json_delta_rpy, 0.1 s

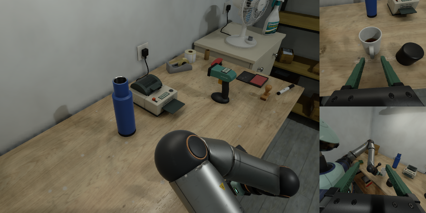R 282 -88 420, 1 98 -18, 100 0 4, 80. L 405 259 76, 53 52 -67, 70 -71 0, 48. Camera 25 432 672, 78 -5 -63, -7 -100 0

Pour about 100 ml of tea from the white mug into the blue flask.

{"left": {"position": {"x": 5.2, "y": 5.5, "z": -10.5}, "grip": 0.50}}
